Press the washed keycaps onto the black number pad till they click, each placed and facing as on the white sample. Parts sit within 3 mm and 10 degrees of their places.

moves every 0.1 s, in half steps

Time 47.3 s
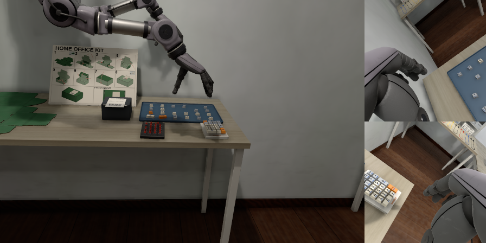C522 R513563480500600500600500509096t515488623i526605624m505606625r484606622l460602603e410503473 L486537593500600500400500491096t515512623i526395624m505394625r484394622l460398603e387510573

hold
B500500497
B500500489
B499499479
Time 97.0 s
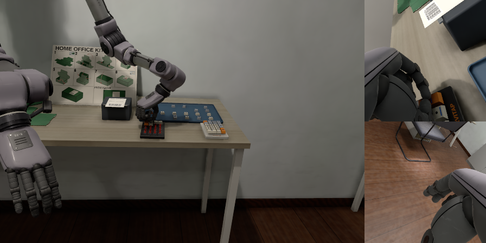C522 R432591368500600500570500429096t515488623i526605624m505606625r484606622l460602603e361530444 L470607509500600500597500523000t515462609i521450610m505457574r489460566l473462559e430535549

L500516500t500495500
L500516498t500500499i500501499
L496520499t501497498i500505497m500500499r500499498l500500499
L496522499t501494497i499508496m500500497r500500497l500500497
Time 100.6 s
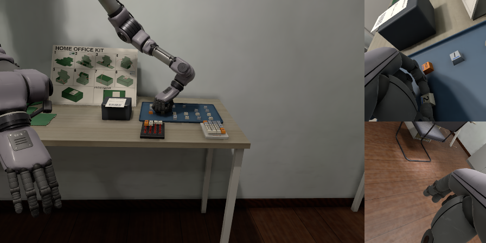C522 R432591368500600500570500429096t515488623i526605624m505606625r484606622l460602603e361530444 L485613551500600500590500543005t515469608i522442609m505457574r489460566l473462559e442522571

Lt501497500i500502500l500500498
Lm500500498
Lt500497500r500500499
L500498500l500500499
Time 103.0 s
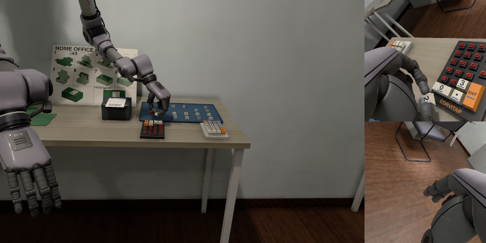C522 R432591368500600500570500429096t515488623i526605624m505606625r484606622l460602603e361530444 L482602519499600500410500544003t515467608i522442610m505457570r489460562l473462556e399531579

L496504460501424498500
L497504462502426500500
L498504467502436500500
L497506472502446500500
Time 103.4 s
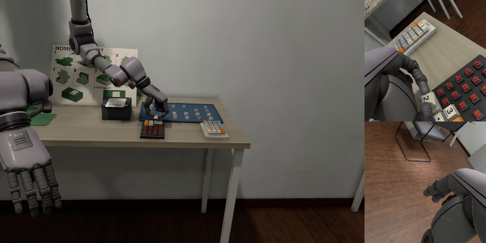C522 R432591368500600500570500429096t515488623i526605624m505606625r484606622l460602603e361530444 L481602511500600500400500495003t515467608i522442610m505457570r489460562l473462556e392539559

L497512480502464500500
L499516488500478500500
L499514496
hold
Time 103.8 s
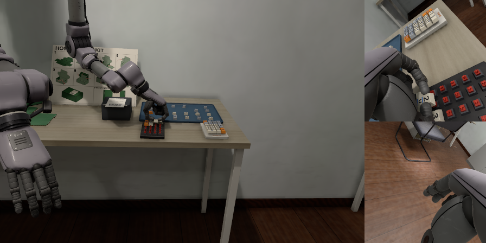C522 R432591368500600500570500429096t515488623i526605624m505606625r484606622l460602603e361530444 L481605509500600500403500476003t515468608i522442610m505457570r489460562l473462556e392540551

hold
hold
L502506500502498500500
L500512500502494500500
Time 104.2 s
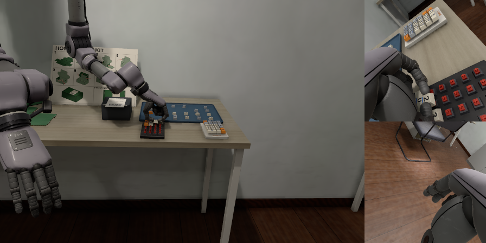C522 R432591368500600500570500429096t515488623i526605624m505606625r484606622l460602603e361530444 L481606509500600501403500476003t515468608i522442610m505457570r489460562l473462556e392540550

L500512500
L500508500
L500506502
hold
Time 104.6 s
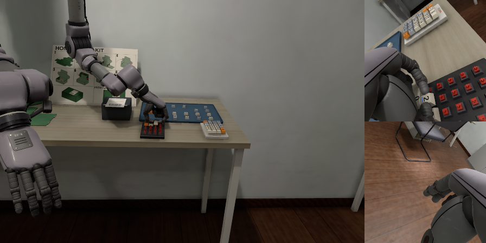C522 R432591368500600500570500429096t515488623i526605624m505606625r484606622l460602603e361530444 L481608509500600501403500474003t515468608i522442610m505457570r489460562l473462556e392541549

L500500500
hold
L500500500
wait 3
L500502500t500499500
Li500501500
L500502500t500501500i500499500
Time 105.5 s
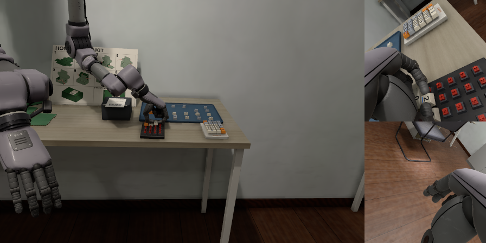C522 R432591368500600500570500429096t515488623i526605624m505606625r484606622l460602603e361530444 L481608509500600501403500474004t515468608i522442610m505457570r489460562l473462556e392541549

L500502500
Lt500502500i500499500
Li500498500
L500500500t500503500i500497500
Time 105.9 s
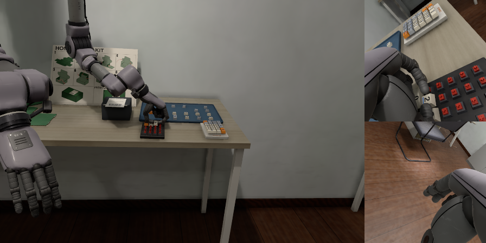C522 R432591368500600500570500429096t515488623i526605624m505606625r484606622l460602603e361530444 L481608509500600501403500474006t515469608i522440610m505457570r489460562l473462556e392541549

L500494500t500503500i500496500
L500488500t500503500
L500488500t500503500i500499500
Lt500500501i500499500m500500501r500500501l500500501
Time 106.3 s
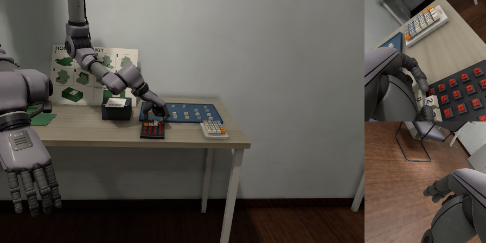C522 R432591368500600500570500429096t515488623i526605624m505606625r484606622l460602603e361530444 L481606509500600501403500474011t515473608i522437610m505457570r489460563l473462556e392541550

Lt500498501i500500499m500500503r500500502l500500502
Lt500497500r500500503l500500502
L500500500i500502500m500500503l500500502
Lt500496500i499504501
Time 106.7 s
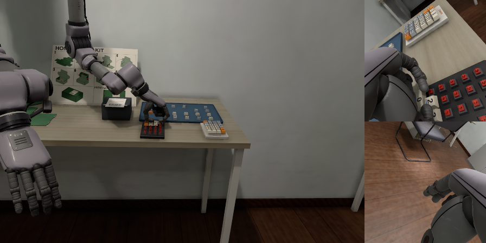C522 R432591368500600500570500429096t515488623i526605624m505606625r484606622l460602603e361530444 L481606509500600501403500474008t515470608i522438610m505457574r489460565l473462559e392541550

L500498500t500496500i499505500r500500501
Li499505500
Lt500497500i499505500
L500504500t500497500i499505500
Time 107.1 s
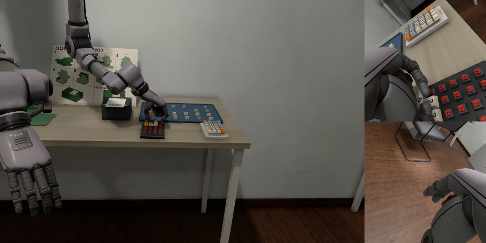C522 R432591368500600500570500429096t515488623i526605624m505606625r484606622l460602603e361530444 L481606509500600501403500474000t515466609i522445610m505457575r489460566l473462559e392541550

L500506500t500497500i499505500
L500510500t500496500i499505500
L500512500t500496500
L500516500t500496500
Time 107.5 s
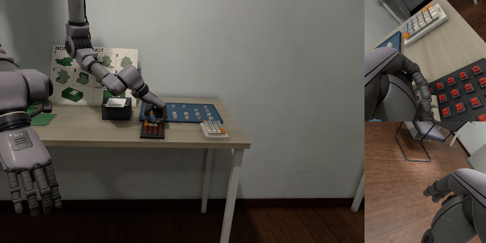C522 R432591368500600500570500429096t515488623i526605624m505606625r484606622l460602603e361530444 L481608508500600501403500474000t515461608i521450610m505457575r489460566l473462559e392541549

L500516500t500495500
L498520500
L496522501
hold
Lt501497501
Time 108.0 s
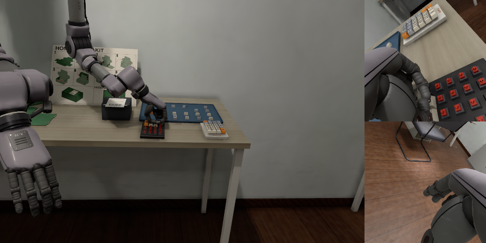C522 R432591368500600500570500429096t515488623i526605624m505606625r484606622l460602603e361530444 L481608508501600500403501474000t514460607i521450609m505457575r489460566l473462559e393541549

L497520503
hold
L497516503t501502501i500495501
L497498503t501506502i501490501
L503476505t502511502i502485501
L536462520500498500500t501515502i501484500
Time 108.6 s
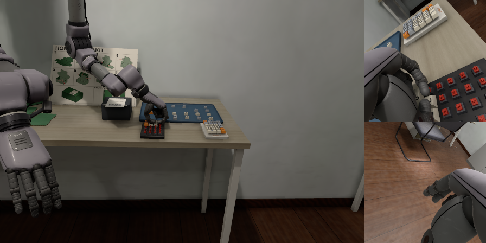C522 R432591368500600500570500429096t515488623i526605624m505606625r484606622l460602603e361530444 L481607509500600500403500474001t516465608i522441610m505457575r489460566l473462559e393541550

L572464540500496500500i501493500
L598476556500494500500t499503499i500499500
L605490561500492500500
L610498564500492500500t500498499
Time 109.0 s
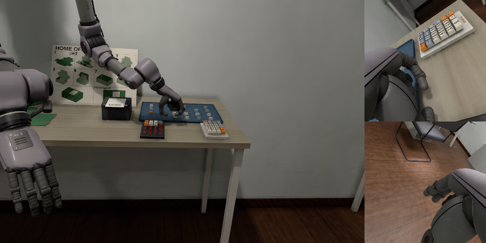C522 R432591368500600500570500429096t515488623i526605624m505606625r484606622l460602603e361530444 L498602519500600500404500470013t515474608i523434609m505457575r489460566l473462559e408539558

L610500564500492500500
L610498562500494498500t500499500
L607500560501494498500
L606500563502492500500
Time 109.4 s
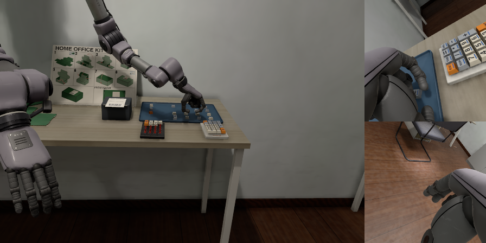C522 R432591368500600500570500429096t515488623i526605624m505606625r484606622l460602603e361530444 L521602532500600500406500466012t516473608i523435609m505457575r489460566l473462559e427533561

L601502558500492500500
L587512551500494498500
L569522539501496498500
L538532522
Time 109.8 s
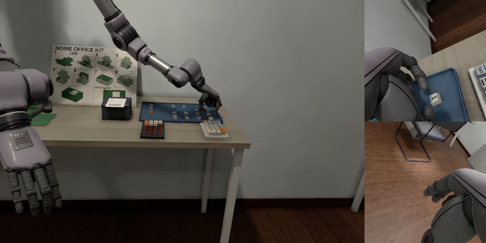C522 R432591368500600500570500429096t515488623i526605624m505606625r484606622l460602603e361530444 L540604543500600500408500461012t516472608i523435609m505457575r489460566l473462559e442528555

L518532508
L502524501
L500510500
hold
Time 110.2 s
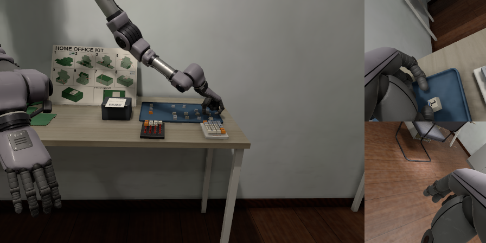C522 R432591368500600500570500429096t515488623i526605624m505606625r484606622l460602603e361530444 L542608545500600500408500461012t516472608i523435609m505457575r489460566l473462559e445527549

L500502498500500500500
hold
hold
L500508500500498500500
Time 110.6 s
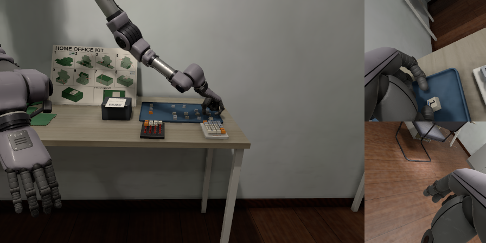C522 R432591368500600500570500429096t515488623i526605624m505606625r484606622l460602603e361530444 L542609545500600500408500461012t516472608i523435609m505457575r489460566l473462559e445527549

L500518498500496500500
L498520499
L498516499t500499500i500501500
L500510502t500496500i500505500
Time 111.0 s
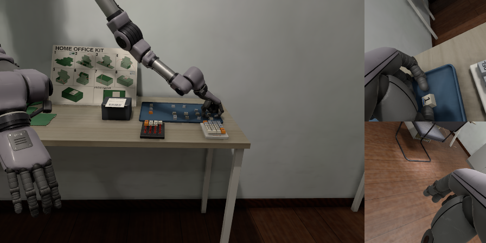C522 R432591368500600500570500429096t515488623i526605624m505606625r484606622l460602603e361530444 L542612544500600500409500459012t516472608i523435609m505457575r489460566l473462559e447527545

L502506500
L502502500t500497500i500505500
Lt500498500i500505500
Lt500498500i500505500
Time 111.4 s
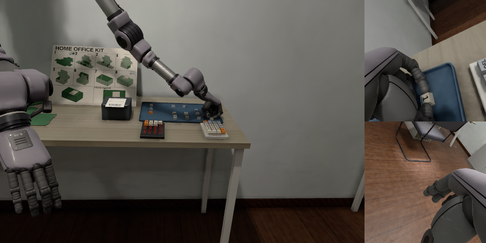C522 R432591368500600500570500429096t515488623i526605624m505606625r484606622l460602603e361530444 L542613544500600500409500459004t516468608i522441609m505457575r489460566l473462559e448526544

Lt500500501i500500501
Lt500500499i500501499m500500499r500500499l500500499
Lm500500497r500500498
Lt501498499i500503499r500500497l500500498
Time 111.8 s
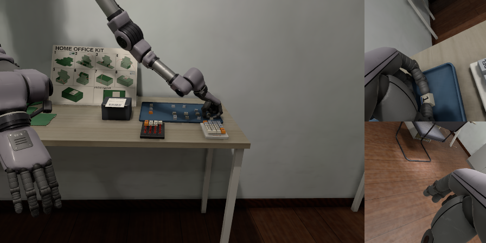C522 R432591368500600500570500429096t515488623i526605624m505606625r484606622l460602603e361530444 L542613544500600500409500459004t515469608i522442609m505457573r489460565l473462559e448526544

Lt500498500m500500497
L500496498
L495476497r500500499
L486454493
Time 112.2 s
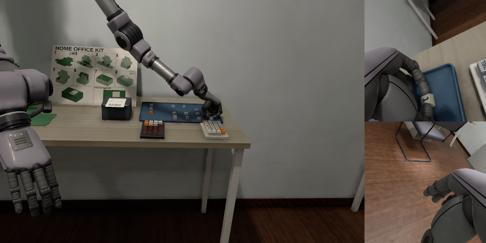C522 R432591368500600500570500429096t515488623i526605624m505606625r484606622l460602603e361530444 L542611544500600500409500459004t515469609i522443610m505457570r489460563l473462557e446527547

L455446474500504500500l500499499
L420454452500508500500
L393476434500510502500
L383492428499510502500
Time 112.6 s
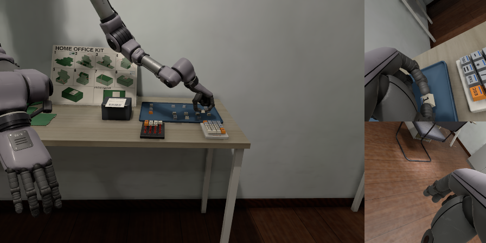C522 R432591368500600500570500429096t515488623i526605624m505606625r484606622l460602603e361530444 L528602536501600501407501463004t515469609i522443610m505457570r489460562l473461556e432532559

L383500426499510502500
L383502428498510500500
L383502428500510500500
L388504431500510500500
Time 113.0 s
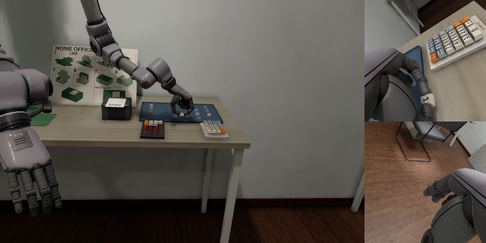C522 R432591368500600500570500429096t515488623i526605624m505606625r484606622l460602603e361530444 L504601521501600500405501470004t515469609i522443610m505457570r489460562l473461556e413538558

L400504436499508502500
L417508448499508502500
L446516464
L469522481
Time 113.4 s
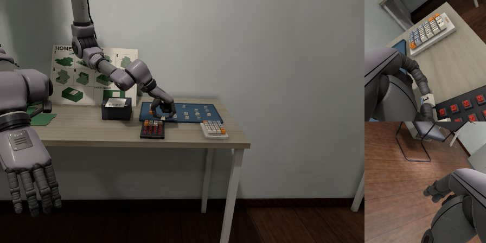C522 R432591368500600500570500429096t515488623i526605624m505606625r484606622l460602603e361530444 L487603510500600500403500475004t515469609i522443610m505457570r489460562l473461556e398541551

L487516491500502500500
hold
hold
hold
L502506500
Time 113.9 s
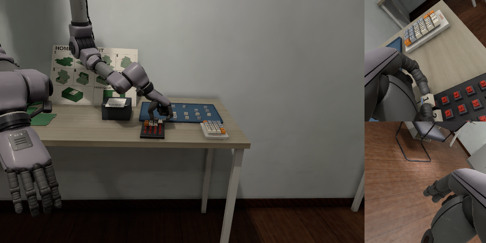C522 R432591368500600500570500429096t515488623i526605624m505606625r484606622l460602603e361530444 L485605509500600500403500476004t515469609i522443610m505457570r489460562l473461556e396541550

L502512500
L500512500
L500508500
L500506502
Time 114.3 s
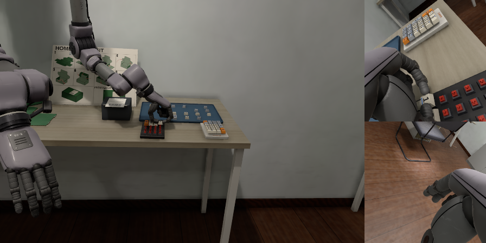C522 R432591368500600500570500429096t515488623i526605624m505606625r484606622l460602603e361530444 L486607509500600500403500476004t515469609i522443610m505457570r489460562l473461556e397541550

hold
L500500500
hold
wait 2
L500502500500498500500
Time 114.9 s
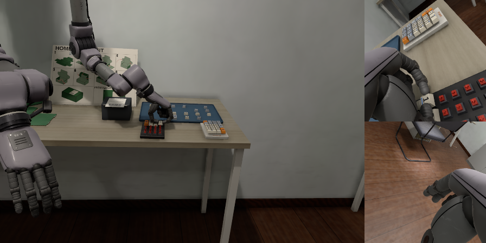C522 R432591368500600500570500429096t515488623i526605624m505606625r484606622l460602603e361530444 L486607509500600500403500476004t515469609i522443610m505457570r489460562l473461556e397541550

Li500501499
L500502500t500499500
L500502500t500501500i500499500
hold
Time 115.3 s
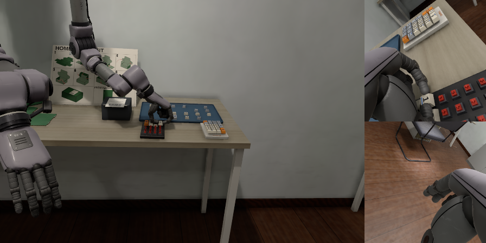C522 R432591368500600500570500429096t515488623i526605624m505606625r484606622l460602603e361530444 L486608509500600500403500475005t515469609i522442610m505457570r489460562l473461556e397541549

Lt500502500i500499500
Lt500502500i500499500
Lt500504500i500497500
L500494500t500504500
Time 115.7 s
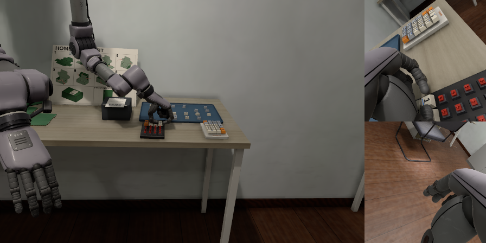C522 R432591368500600500570500429096t515488623i526605624m505606625r484606622l460602603e361530444 L486608509500600500403500475008t515472608i522440610m505457570r489460562l473461556e397541549

L500488500
L500490500
Lt500499500i500498500m500500501r500500501l500500501
L500498500t500497500m500500503r500500502l500501502
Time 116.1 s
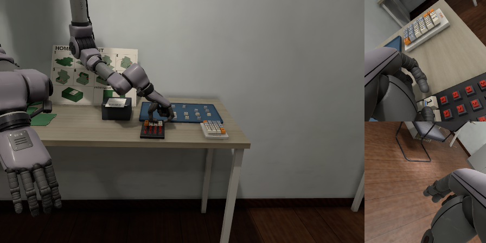C522 R432591368500600500570500429096t515488623i526605624m505606625r484606622l460602603e361530444 L486606509500600500403500475011t515473608i522438610m505457571r489460563l473462557e397541550

Lr500500503l500501502
Li500502500m500500503l500501502
L499500502t500496500i499505500
L499498502t500495500i499505500r500500501
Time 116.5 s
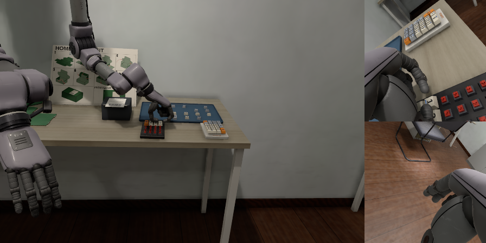C522 R432591368500600500570500429096t515488623i526605624m505606625r484606622l460602603e361530444 L486606509500600500403500475006t515469608i522440610m505457574r489460566l473463559e397541550

Li499506500
Lt500497500i499506500
L500504498t500497500i499506499
L500506500t500497500i499505499
